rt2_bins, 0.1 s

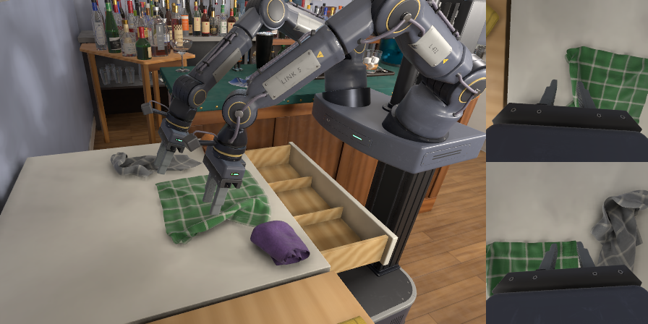R 721 -98 852, 42 0 -91, 0 -100 0, 38. L 654 141 873, 27 0 -96, 0 -100 0, 38. Base. Camera 837 680 1301, -37 -79 -49, -91 41 4

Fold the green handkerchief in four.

0 128 130 129 128 128 128 168 114 133 130 127 130 128 167 128 128 128
